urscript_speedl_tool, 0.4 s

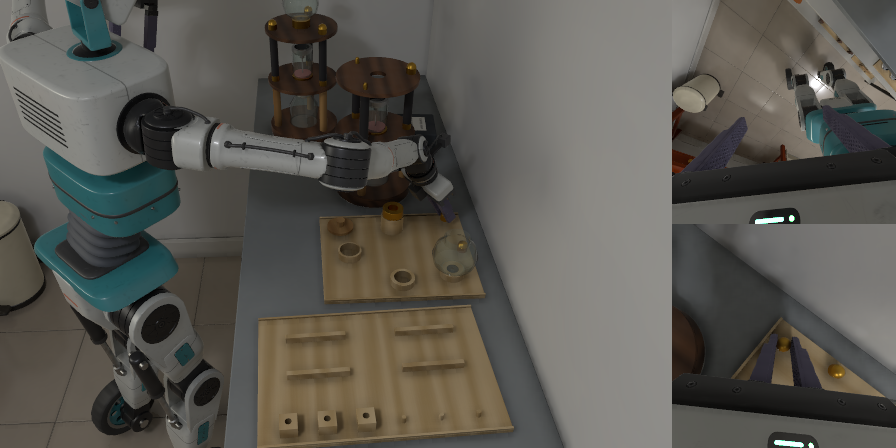R 271 944 1214, 42 87 27, 55 0 -84, 23. L -498 640 1461, -17 97 -20, 75 0 -67, 128. Base. Camera 984, 0 63 78, 100 0 0

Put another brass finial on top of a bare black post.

speedl(in_tool([0.100, 0.001, -0.173, 0.00, 0.00, 0.00]), a=5) # right
rq_move(224) # right
speedl(in_tool([0.000, 0.000, 0.000, 0.00, 0.00, 0.00]), a=5) # left
rq_move(0) # left
set_base([0.000, 0.000, 0.000])
